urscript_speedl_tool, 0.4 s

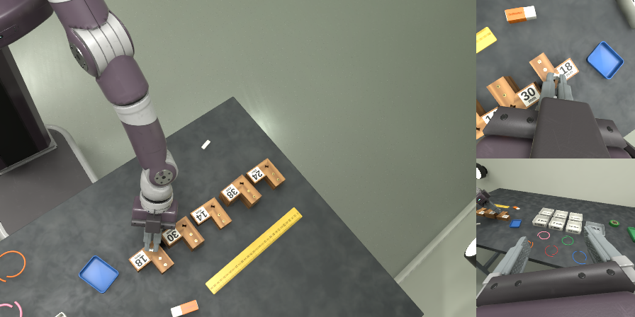R -591 875 215, 78 26 -57, -53 -22 -82, 94. L -23 1065 258, -3 86 -50, -100 -1 5, 9. Camera 1131, 15 90 41, 99 -17 0

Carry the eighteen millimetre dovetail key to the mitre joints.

speedl(in_tool([0.000, 0.000, 0.000, 0.00, 0.00, 0.00]), a=5) # right
rq_move(0) # right
speedl(in_tool([-0.010, 0.005, 0.020, -0.01, 0.00, 0.02]), a=5) # left
rq_move(254) # left
